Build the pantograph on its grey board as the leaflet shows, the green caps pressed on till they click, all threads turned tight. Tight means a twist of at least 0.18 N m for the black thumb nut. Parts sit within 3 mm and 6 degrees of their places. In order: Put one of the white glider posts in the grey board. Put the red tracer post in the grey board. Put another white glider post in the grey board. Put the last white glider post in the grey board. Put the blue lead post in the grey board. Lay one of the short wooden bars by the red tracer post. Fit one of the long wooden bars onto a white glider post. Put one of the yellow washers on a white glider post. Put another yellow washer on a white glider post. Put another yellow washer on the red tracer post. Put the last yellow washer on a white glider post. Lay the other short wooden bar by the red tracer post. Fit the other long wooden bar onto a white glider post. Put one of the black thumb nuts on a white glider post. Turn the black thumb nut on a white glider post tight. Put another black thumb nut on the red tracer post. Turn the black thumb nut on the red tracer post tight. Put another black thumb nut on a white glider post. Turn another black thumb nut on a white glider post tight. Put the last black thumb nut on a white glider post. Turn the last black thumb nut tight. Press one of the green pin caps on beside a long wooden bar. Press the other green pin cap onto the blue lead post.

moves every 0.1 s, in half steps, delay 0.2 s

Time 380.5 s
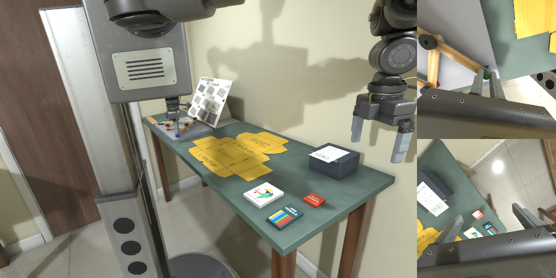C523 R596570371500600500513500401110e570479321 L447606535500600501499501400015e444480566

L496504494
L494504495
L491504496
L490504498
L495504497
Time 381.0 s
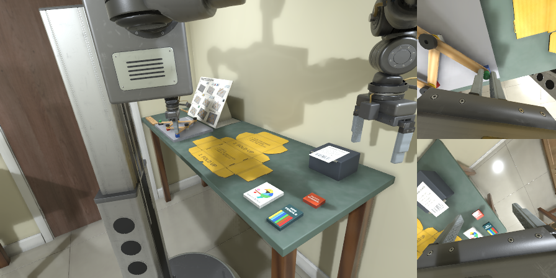C523 R596570371500600500513500401110e570479321 L446606536501600501499501400015e444480566

L497504497
L499504497
hold
hold
L498506499
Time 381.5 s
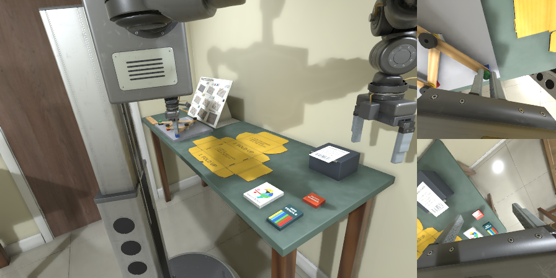C523 R596570371500600500513500401110e570479321 L446606536501600500499500400015e444480566

hold
L496504498
hold
L498504499
hold
L498506499
hold
L497504501499504502500
hold
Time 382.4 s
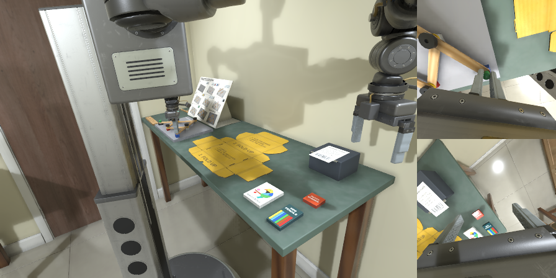C523 R596570371500600500513500401110e570479321 L446607536500600500499500400015e444480566

hold
L498506499
hold
L497504501500502500500
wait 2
L499506502
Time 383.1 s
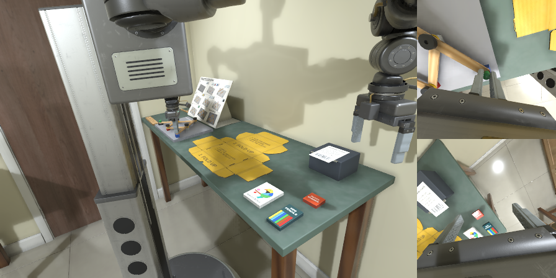C523 R596570371500600500513500401110e570479321 L446606536500600500497500400015e444480566

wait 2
L497504501
L498504504500496500500
L498506504500492500500
L497506501
L497504501500500500500
L499506502499506502500
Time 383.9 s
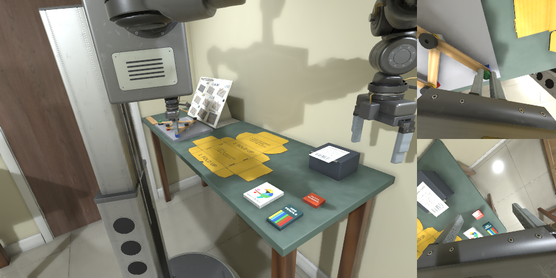C523 R596570371500600500513500401110e570479321 L446607536500600500500500400015e444480566

L499506502499506502500
L497504501500500500500
L497506501500494500500
hold
L497504501
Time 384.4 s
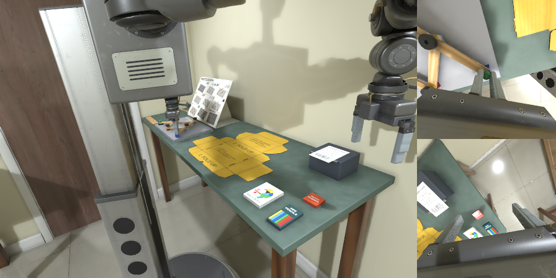C523 R596570371500600500513500401110e570479321 L446607536501600500498500400015e444480566

L496504500500506500500
L496506500500508500500
L497506503499502502500
L495504502501494503500
L495504502502492501500
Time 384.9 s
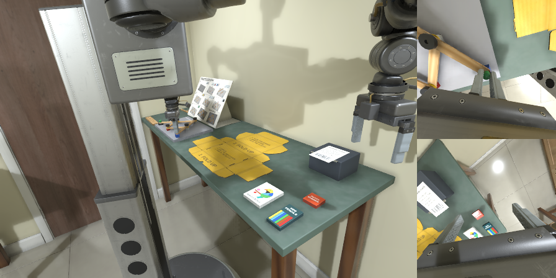C523 R596570371500600500513500401110e570479321 L446607536501600500497500400015e444480566

L497506503500498500500
L496506505499504502500
L497506503499508502500
L497504503
L498504504502498501500
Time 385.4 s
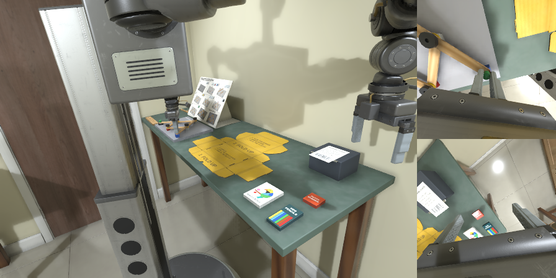C523 R596570371500600500513500401110e570479321 L446607536501600500498500400015e444480566

L498506504502492501500
L499506502
L498506499500502500500
L498506499499508502500
hold
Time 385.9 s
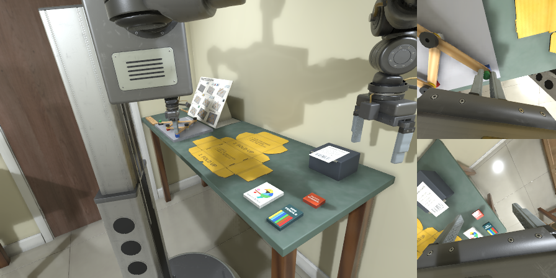C523 R596570371500600500513500401110e570479321 L446607536500600500500500400015e444480566

L498504499500498500500
L496504498500494500500
L496506498500494500500
L496506500499500502500
L494504499499506502500
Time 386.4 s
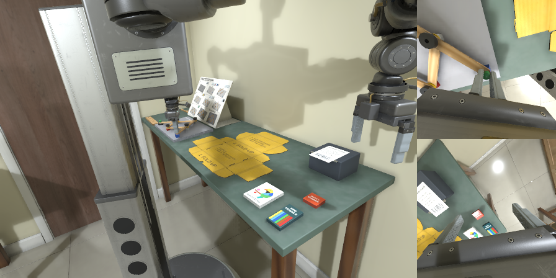C523 R596570371500600500513500401110e570479321 L446606536501600500500500400015e444480566

L493504501499508502500
L494506504499502502500
L494506504499494502500
L494504504500492500500
L494504504502498501500
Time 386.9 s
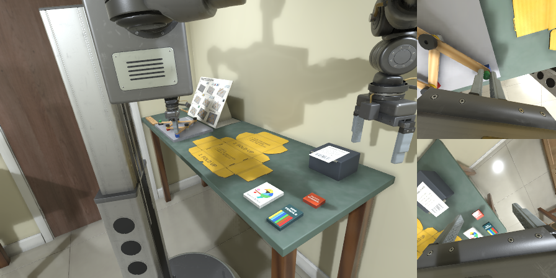C523 R596570371500600500513500401110e570479321 L446607536500600500498500400015e444480566

L495506506501506503500
L497506505501508503500
hold
L498504504500496500500
L500506504500492500500
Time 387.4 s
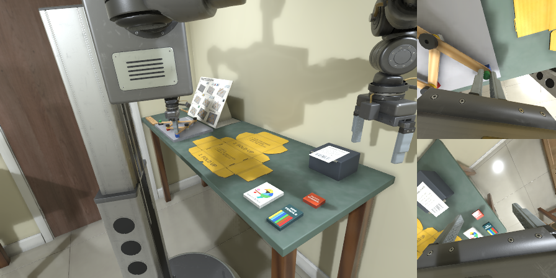C523 R596570371500600500513500401110e570479321 L446607536500600500497500400015e444480566

L501506503
L502506501502502501500
L502504501502508501500
L503506499
L501506498500498500500
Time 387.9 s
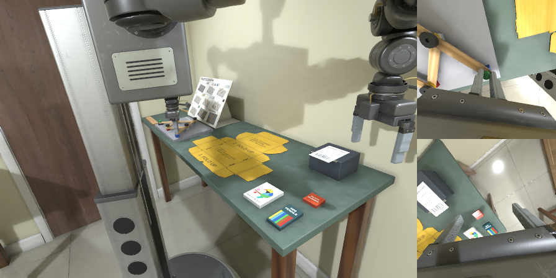C523 R596570371500600500513500401110e570479321 L446607536500600500499500400015e444480566

L502504496498492499500
L500504496
L497506497500502500500
L497506497500506500500
hold
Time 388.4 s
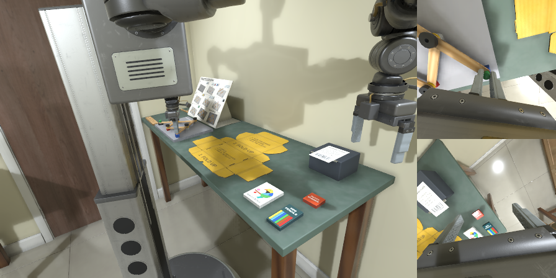C523 R596570371500600500513500401110e570479321 L446607536500600500500500400015e444480566

L499506497497502501500
hold
hold
hold
L499512497
